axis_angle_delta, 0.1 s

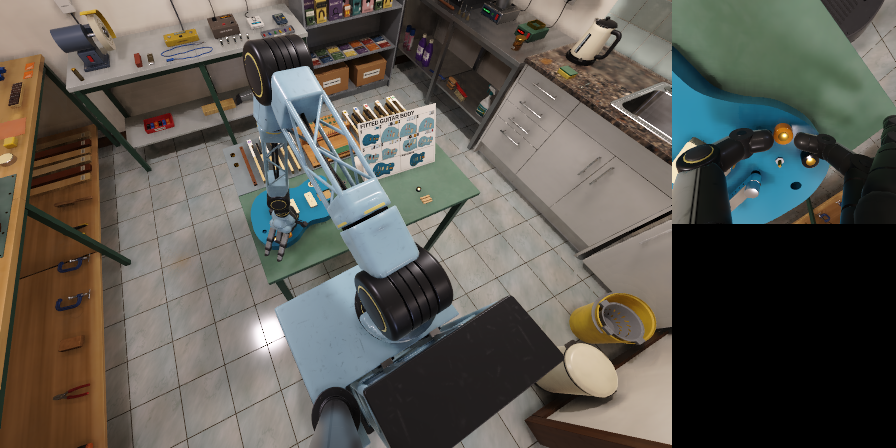R 575 99 60, -2 3 -100, -60 80 4, 24, tips 0 -25 158, 30 124 157, 0 22 160, -30 124 157. Camera -2 172 1111, 43 -23 -87, -48 -88 0

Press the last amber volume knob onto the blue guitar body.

position: 0.0 -0.3 1.1; gripper: 2.4; thumb: 0.0 -0.1 0.0; index: 0.0 0.0 0.0; middle: 0.0 0.1 0.0; ring: 0.0 0.1 0.1
